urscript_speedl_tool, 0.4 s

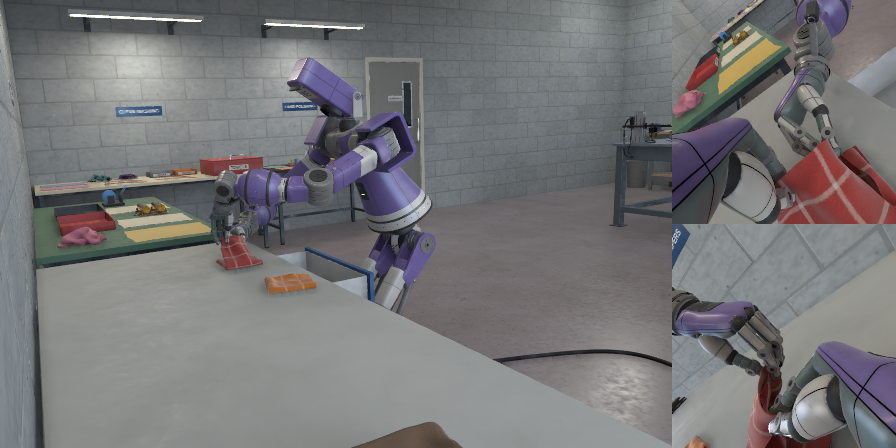R -350 396 1860, 47 27 -84, -88 0 -48, 0, tips 16 40 125, 23 51 126, 5 46 125, -12 47 122. L -387 371 1803, 1 100 -3, 48 -3 -88, 0, tips 17 -46 121, 18 -59 126, 4 -53 124, -13 -51 122. Base. Camera 1257, -1 18 98, 100 5 0

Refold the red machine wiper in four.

speedl(in_tool([-0.008, -0.028, -0.004, -0.26, 0.05, 0.08]), a=5) # right
rq_move(255) # right
set_thumb([0.000, 0.000, 0.000]) # right
set_index([0.000, 0.000, 0.000]) # right
set_middle([0.000, 0.000, 0.000]) # right
set_ring([0.000, 0.000, 0.000]) # right
speedl(in_tool([0.016, -0.033, 0.029, 0.04, 0.00, 0.00]), a=5) # left
rq_move(255) # left
set_thumb([0.000, 0.000, 0.000]) # left
set_index([0.000, 0.000, 0.000]) # left
set_middle([0.000, 0.000, 0.000]) # left
set_ring([0.000, 0.000, 0.000]) # left
set_base([0.000, 0.000, 0.000])
